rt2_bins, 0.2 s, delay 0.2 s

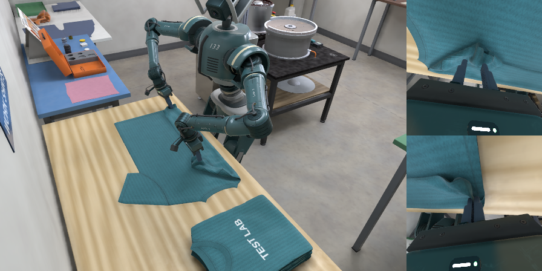R 213 -231 832, -29 23 -93, 0 -97 -24, 2. L 308 253 874, -28 0 -96, -1 -100 0, 32. Base. Camera 789 1113 1751, -40 -68 -61, -87 49 2

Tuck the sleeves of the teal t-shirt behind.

0 127 127 128 128 128 128 255 124 128 128 128 123 128 180 128 128 128
